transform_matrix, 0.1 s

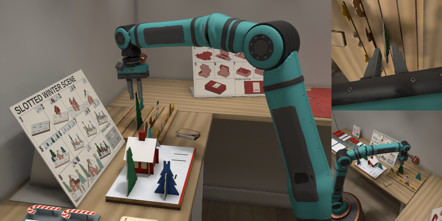R 781 -213 141, -8 -2 -100, 97 24 -9, 22. Base. Camera 104 933 548, 41 -85 -33, -90 -43 0
matrix: -0.243 0.966 -0.084 0.781 0.970 0.242 -0.021 -0.213 0.000 -0.087 -0.996 0.141; gripper: 0.022
base: 0.000 0.000 0.000

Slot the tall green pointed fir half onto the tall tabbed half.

matrix: -0.243 0.966 -0.084 0.780 0.970 0.242 -0.021 -0.212 0.000 -0.086 -0.996 0.141; gripper: 0.000
